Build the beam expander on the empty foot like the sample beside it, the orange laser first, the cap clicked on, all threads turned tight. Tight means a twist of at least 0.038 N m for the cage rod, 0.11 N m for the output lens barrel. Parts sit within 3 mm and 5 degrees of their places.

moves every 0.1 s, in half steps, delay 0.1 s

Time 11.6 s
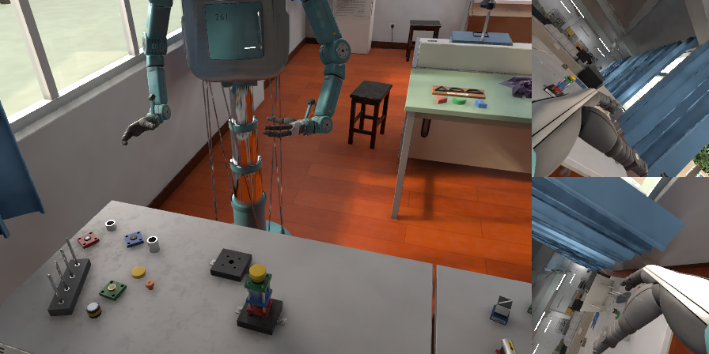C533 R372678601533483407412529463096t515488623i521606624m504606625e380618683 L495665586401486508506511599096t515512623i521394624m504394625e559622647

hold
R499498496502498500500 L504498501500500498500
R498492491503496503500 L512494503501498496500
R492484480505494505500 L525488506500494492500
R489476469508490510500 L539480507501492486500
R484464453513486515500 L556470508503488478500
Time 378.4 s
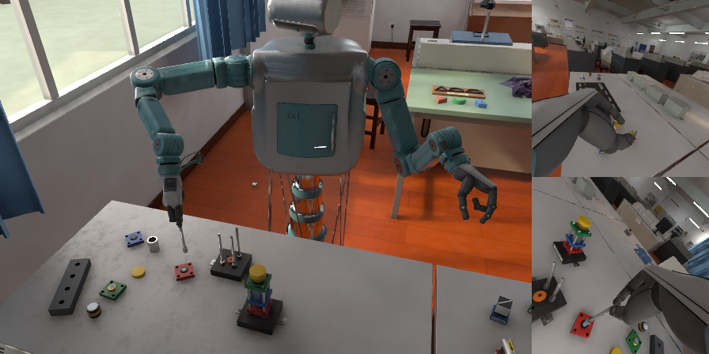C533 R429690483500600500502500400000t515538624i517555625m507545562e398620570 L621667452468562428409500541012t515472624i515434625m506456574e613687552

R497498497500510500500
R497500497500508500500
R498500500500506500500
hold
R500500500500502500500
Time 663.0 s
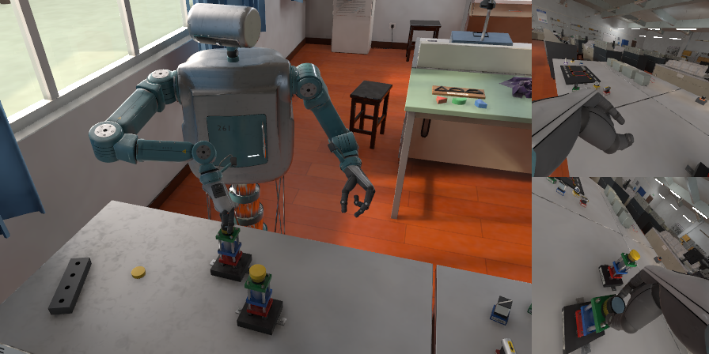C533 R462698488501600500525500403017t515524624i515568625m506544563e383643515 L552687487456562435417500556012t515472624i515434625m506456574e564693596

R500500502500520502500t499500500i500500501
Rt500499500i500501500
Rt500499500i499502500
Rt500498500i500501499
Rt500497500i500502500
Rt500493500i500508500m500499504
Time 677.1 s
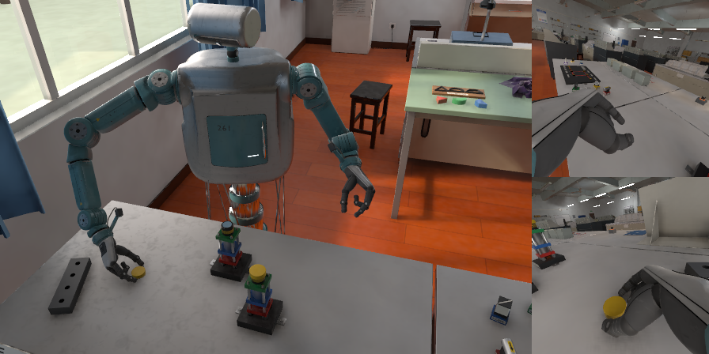C533 R388738484573568495494500400033t516514625i515580626m507544574e343653554 L552687487456562435417500556012t515472624i515434625m506456574e564693596

Rt500504500i500495500
Ri500495500
Rt500504500i500494500
Rt500504500i500494500
Rt499500500i500499500
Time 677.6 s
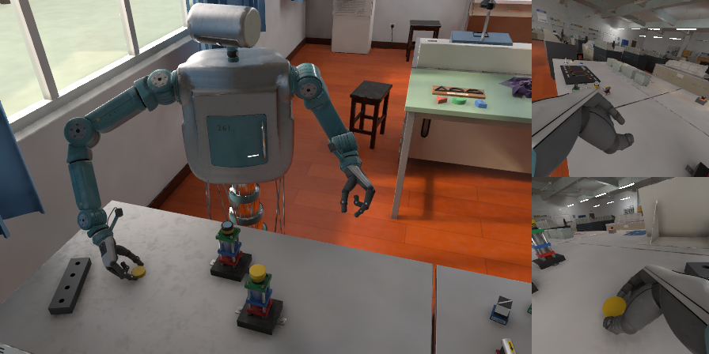C533 R388738483573568495493500400026t516517625i515573626m507544574e343653554 L552687487456562435417500556012t515472624i515434625m506456574e564693596

Rt500508498i501492498m500500499
Rt501516497i502485496m500500497
R500498500t500512498i501488498
R500490500t500509499i501492499m500500497
R500478500m500500497
R500466500m500500497
R500458500i500491498m500500497
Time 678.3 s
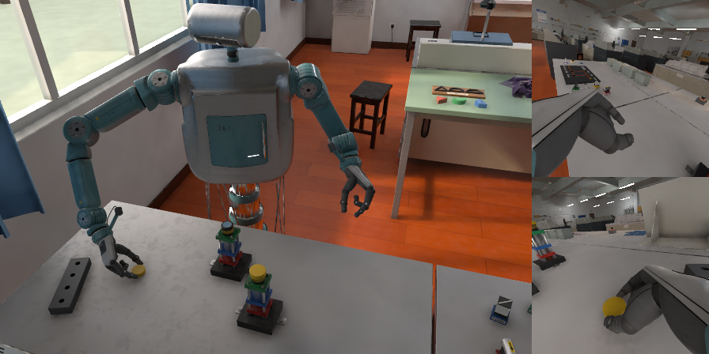C533 R388735484573568495493500400024t515519624i516572626m507544569e341650556 L552687487456562435417500556012t515472624i515434625m506456574e564693596

R500462500
R500472500m500500497
R500484500
hold
Rm500500497
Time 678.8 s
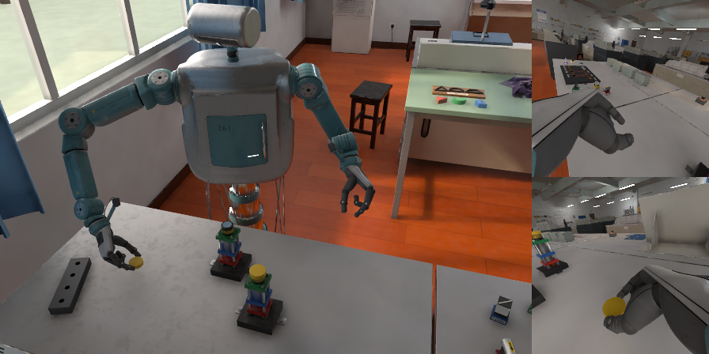C533 R388728484573568495493500400024t515518624i515571625m507544566e339645557 L552687487456562435417500556012t515472624i515434625m506456574e564693596

hold
hold
R505494495
R512488490
R526478485
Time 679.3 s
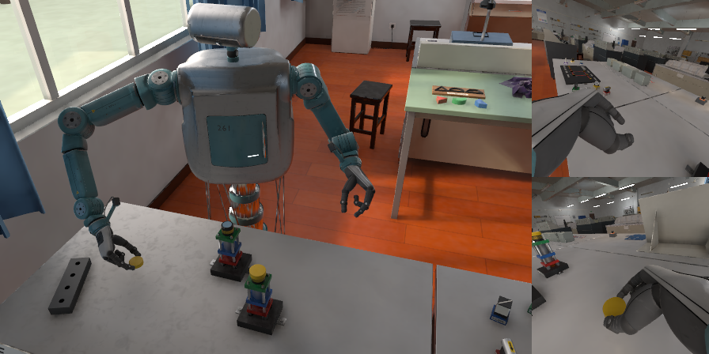C533 R389727483573568495493500400024t515518624i515571625m507544563e339645557 L552687487456562435417500556012t515472624i515434625m506456574e564693596

R537468480
R551454473
R565446467
R577442468
R582442471
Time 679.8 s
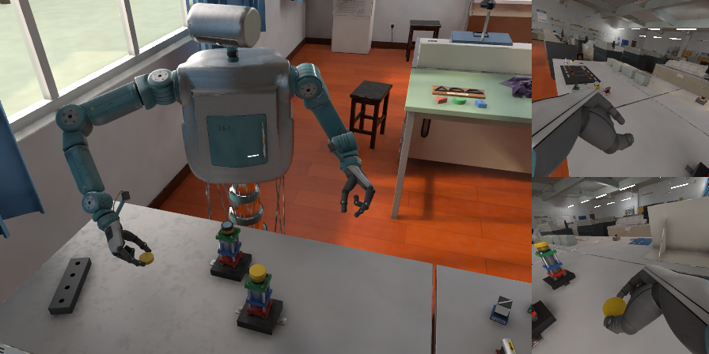C533 R404715476573568496493500400024t515518624i515571625m507544563e341641552 L552687487456562435417500556012t515472624i515434625m506456574e564693596

R588442474498500498500
R593444480t500512498i502490498m500501500
R595450486t500514497i502488497
R598454491t500516497i502485496e523522470
R598460499t501518496i502483495
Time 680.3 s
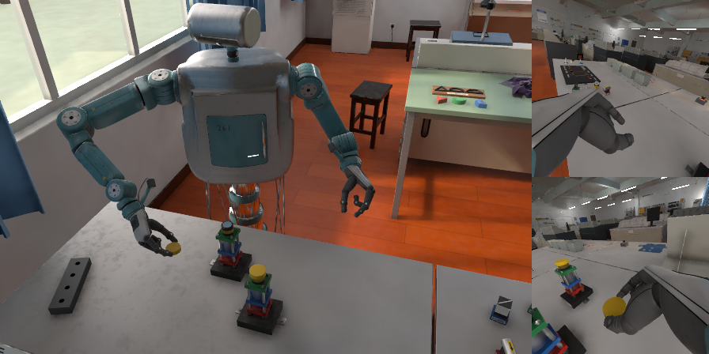C533 R428701471574567495494500400024t515519624i515571625m507545563e346643544 L552687487456562435417500556012t515472624i515434625m506456574e564693596

R599462506t502519496i503481495
R600462510t502521496i503481495
R599464516t502518496i502483496
R585468525t501512498i500489498e539514464
R568474534t501509498i500491498e531510472
